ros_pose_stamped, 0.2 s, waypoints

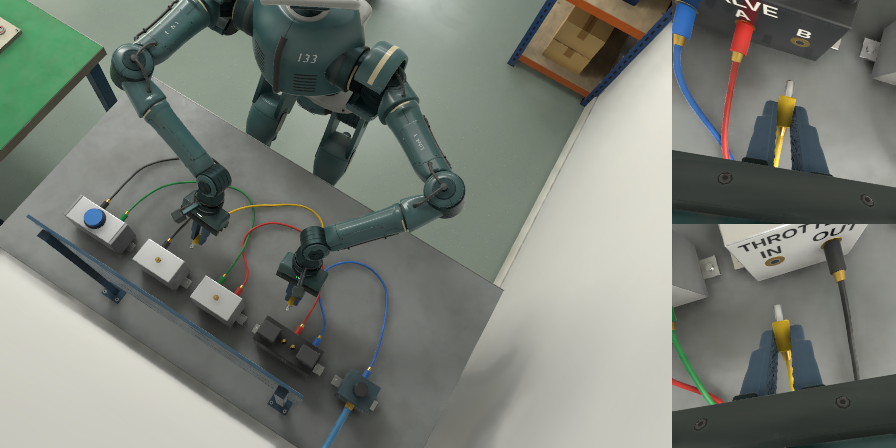R 537 20 63, 43 -3 -90, -6 -100 1, 13. L 537 305 65, 44 4 -90, 6 -100 -2, 14. Base. Camera 792 442 1392, -34 -11 -94, -53 84 9
right_pose: {position: {x: 0.5366, y: 0.0204, z: 0.0630}, orientation: {x: 0.975, y: -0.026, z: 0.222, w: 0.011}}
right_gripper: {position: 0.0134}
left_pose: {position: {x: 0.5369, y: 0.3053, z: 0.0649}, orientation: {x: -0.974, y: -0.028, z: -0.225, w: 0.015}}
left_gripper: {position: 0.0136}
base: {forward: 0.0000, left: 0.0000, turn_left: 0.000}

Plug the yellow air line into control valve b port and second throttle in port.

right_pose: {position: {x: 0.5541, y: 0.0213, z: 0.0532}, orientation: {x: 0.975, y: 0.000, z: 0.224, w: 0.001}}
right_gripper: {position: 0.0000}
left_pose: {position: {x: 0.5553, y: 0.3000, z: 0.0548}, orientation: {x: -0.973, y: -0.004, z: -0.230, w: 0.008}}
left_gripper: {position: 0.0003}
base: {forward: -0.0001, left: 0.0000, turn_left: 0.000}
